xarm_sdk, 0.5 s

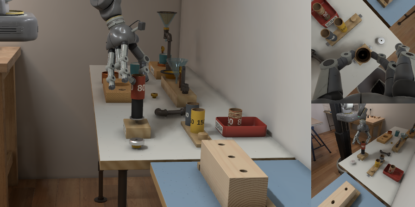R 464 -260 1014, 31 -40 -86, -79 -61 0, 41, tips 0 -34 176, 30 98 175, 0 31 178, -30 98 175. Camera 56 -1859 1330, 28 93 -24, 96 -28 3
arm.set_servo_cartesian([463.9, -259.5, 1013.9, -179.8, -30.1, -52.7])
arm.set_gripper_position(229)
arm.move_thumb(0.0, -33.6, 175.8)
arm.move_index(30.3, 98.1, 175.5)
arm.move_middle(0.0, 30.7, 177.8)
arm.move_ring(-30.3, 98.1, 175.5)

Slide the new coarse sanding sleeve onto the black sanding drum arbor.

arm.set_servo_cartesian([463.3, -260.2, 962.8, -179.9, -30.1, -52.7])
arm.set_gripper_position(147)
arm.move_thumb(0.0, -28.0, 174.7)
arm.move_index(30.3, 98.0, 175.5)
arm.move_middle(0.0, 21.8, 175.8)
arm.move_ring(-30.3, 98.0, 175.6)
